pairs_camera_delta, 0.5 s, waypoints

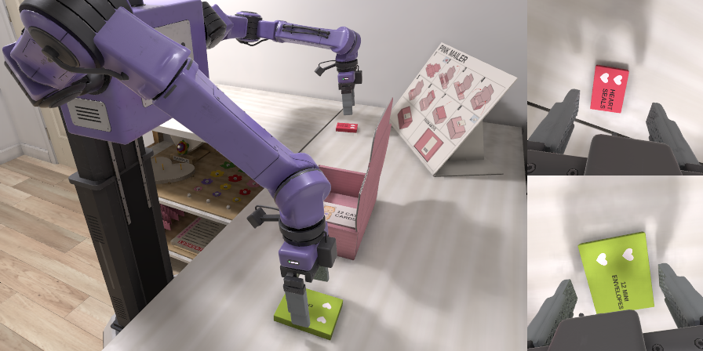R 79 198 642, 15 88 44, -41 46 -78, 94. L 284 -229 1285, 16 87 46, -28 49 -83, 77. Base. Camera 1336, -3 -87 -50

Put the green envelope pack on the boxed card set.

R: position x=-3 y=+25 z=+12 rotation rx=-0.2 ry=+0.0 rz=-0.3 | L: position x=+0 y=+1 z=+0 | base forward=+0 left=+0 turn_left=+0.0
